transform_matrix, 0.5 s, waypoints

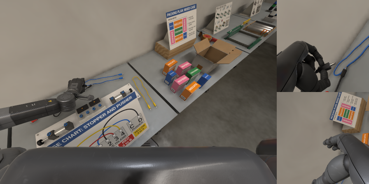R 365 -183 643, 51 85 -7, 82 -51 -27, 96, tips 15 -12 123, 21 106 124, 4 106 125, -13 107 122, -28 104 102. L 457 380 126, 48 23 -84, -86 -4 -51, 2, tips 18 -34 106, 20 -57 107, 6 -45 62, -10 -43 56, -22 -42 51. Base. Head 0 56. Camera 67 0 641, 55 0 -84, 0 -100 0
right matrix: 0.265 0.815 0.515 0.365 -0.078 -0.514 0.854 -0.183 0.961 -0.266 -0.073 0.643; gripper: 0.096; thumb: 0.015 -0.012 0.123; index: 0.021 0.106 0.124; middle: 0.004 0.106 0.125; ring: -0.013 0.107 0.122; little: -0.028 0.104 0.102
left matrix: 0.155 -0.862 0.484 0.457 -0.972 -0.045 0.231 0.380 -0.178 -0.506 -0.844 0.126; gripper: 0.002; thumb: 0.018 -0.034 0.106; index: 0.020 -0.057 0.107; middle: 0.006 -0.045 0.062; ring: -0.010 -0.043 0.056; little: -0.022 -0.042 0.051
base: 0.000 0.000 0.000
head: -0.002 0.976

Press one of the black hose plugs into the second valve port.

right matrix: 0.265 0.814 0.517 0.366 -0.080 -0.515 0.853 -0.183 0.961 -0.268 -0.071 0.643
left matrix: -0.083 -0.778 0.623 0.421 -0.898 0.329 0.293 0.371 -0.433 -0.535 -0.726 0.152; gripper: 0.000; thumb: 0.019 -0.043 0.101; index: 0.021 -0.048 0.103; middle: 0.006 -0.044 0.062; ring: -0.011 -0.043 0.055; little: -0.021 -0.041 0.051
head: -0.001 0.973
